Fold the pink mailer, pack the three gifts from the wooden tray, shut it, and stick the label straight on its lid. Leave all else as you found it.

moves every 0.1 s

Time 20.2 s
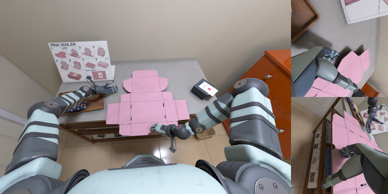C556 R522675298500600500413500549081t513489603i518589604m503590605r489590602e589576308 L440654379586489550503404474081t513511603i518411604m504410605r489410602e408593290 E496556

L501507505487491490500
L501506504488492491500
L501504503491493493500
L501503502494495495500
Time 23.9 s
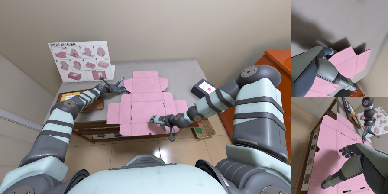C556 R519665311500600500411500546081t513489603i518589604m503589606r489590602e585563309 L458659388577487563492401489081t513511603i518411604m504410605r489410602e420600295 E496556

R486499555500495501500
R487500555500495501500e483500507
R488501551501495501500
R490504546501495501500
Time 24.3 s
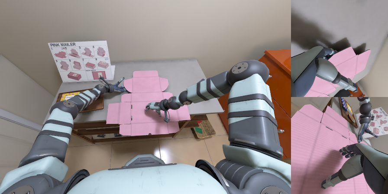C556 R513665330499600500408499540081t513489603i518589604m503590606r489590602e578561311 L458659388577487563492401490081t513511603i518411604m504410605r489410602e420599295 E496556

R492512532
R495519517500498500500
R498518506 L501496497502502502500
R501512501501500500500 L502492496504503504500
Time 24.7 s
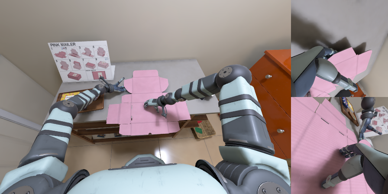C556 R510672340498600500407498537081t513489603i518589604m504589605r489590602e572567313 L458658387578487561493401488081t513511603i518410604m504410605r490409602e420599295 E496556

R501507499 L503485494508506506500i500501500
R502506498m499501500 L504480492511508509500
L504476490513510510500
L503474487514510511500i500502500
